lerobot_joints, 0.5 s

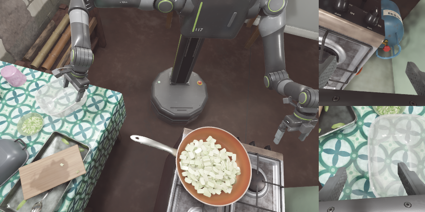R joints -8 87 102 -122 74 61, 426 -644 104, 24 -42 -87, -73 -67 12, 80. L joints 41 22 97 18 -108 17, 648 296 125, 48 5 -88, -11 99 0, 110. Torso joints 686. Camera 854 -326 875, -43 8 -90, 3 100 8
{"right_j1.pos": -7.6, "right_j2.pos": 87.5, "right_j3.pos": 101.9, "right_j4.pos": -122.4, "right_j5.pos": 74.4, "right_j6.pos": 61.3, "right_grip.pos": 73, "left_j1.pos": 41.1, "left_j2.pos": 21.6, "left_j3.pos": 96.7, "left_j4.pos": 17.6, "left_j5.pos": -108.1, "left_j6.pos": 16.7, "left_grip.pos": 100, "t1.pos": 685.7}

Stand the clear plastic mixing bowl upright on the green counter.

{"done": true}
